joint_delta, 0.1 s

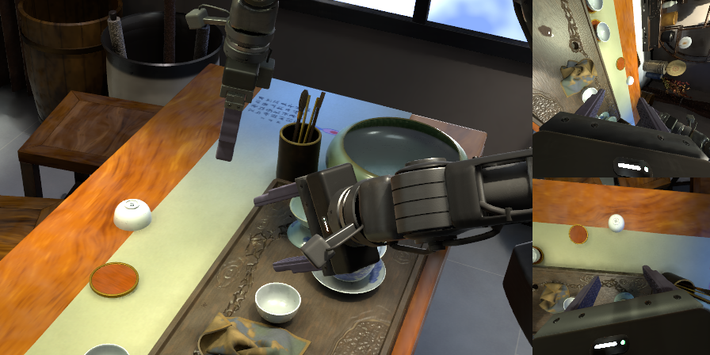R joints 32 14 2 86 -21 63 3, 475 -521 203, 11 -9 -99, -46 -89 3, 90. L joints -35 33 -3 96 37 27 12, 527 -220 257, 24 -72 -65, 9 -65 76, 70. Torso joints 461. Camera 857 443 865, -34 -74 -58, -92 38 6

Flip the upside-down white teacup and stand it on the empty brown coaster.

R495574489423492479548500 L628549664512636385331500
